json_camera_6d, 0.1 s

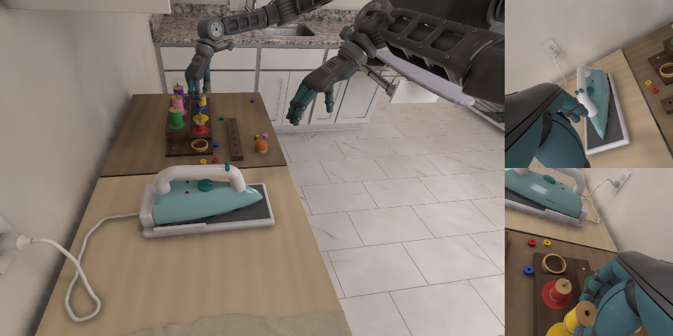R -188 -266 918, -6 73 68, -45 59 -68, 24, tips 15 26 124, 24 66 125, 6 64 125, -10 43 56. L 146 -140 626, -6 73 68, 91 -24 34, 96, tips 15 12 123, 21 -106 124, 4 -106 125, -13 -107 122. Base. Camera 567, 6 -73 -68
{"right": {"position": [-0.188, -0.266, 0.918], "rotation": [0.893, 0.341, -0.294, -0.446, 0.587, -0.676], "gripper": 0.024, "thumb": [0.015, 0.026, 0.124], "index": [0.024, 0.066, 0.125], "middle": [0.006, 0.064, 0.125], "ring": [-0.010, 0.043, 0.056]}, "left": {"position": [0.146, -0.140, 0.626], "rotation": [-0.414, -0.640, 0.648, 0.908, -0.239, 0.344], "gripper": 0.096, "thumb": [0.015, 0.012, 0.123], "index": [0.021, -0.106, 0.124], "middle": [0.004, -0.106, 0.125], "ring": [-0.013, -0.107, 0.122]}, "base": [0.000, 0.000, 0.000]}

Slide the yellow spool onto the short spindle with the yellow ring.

{"right": {"position": [-0.198, -0.270, 0.926], "rotation": [0.863, 0.377, -0.336, -0.502, 0.564, -0.656], "gripper": 0.009, "thumb": [0.017, 0.039, 0.121], "index": [0.023, 0.060, 0.124], "middle": [0.006, 0.059, 0.123], "ring": [-0.010, 0.043, 0.056]}, "left": {"position": [0.146, -0.140, 0.626], "rotation": [-0.414, -0.639, 0.648, 0.908, -0.240, 0.343], "gripper": 0.096, "thumb": [0.015, 0.012, 0.123], "index": [0.021, -0.106, 0.124], "middle": [0.004, -0.106, 0.125], "ring": [-0.013, -0.107, 0.122]}, "base": [0.000, 0.000, 0.000]}
